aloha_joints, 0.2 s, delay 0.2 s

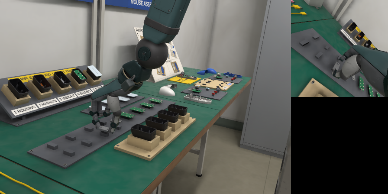R joints 90 57 105 -19 -1, 74 -562 31, -1 0 -100, 1 -100 0, 16, tips 15 24 124, 15 67 126, 7 44 69. Torso joints 729. Base. Camera 617 -168 310, -85 -44 -28, -48 87 8
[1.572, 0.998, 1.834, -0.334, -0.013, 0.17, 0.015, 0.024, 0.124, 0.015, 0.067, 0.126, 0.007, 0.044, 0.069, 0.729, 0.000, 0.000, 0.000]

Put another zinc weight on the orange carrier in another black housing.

[1.574, 0.828, 2.032, -0.363, -0.014, 0.01, 0.015, 0.031, 0.123, 0.016, 0.060, 0.124, 0.007, 0.044, 0.066, 0.729, 0.000, 0.000, 0.000]
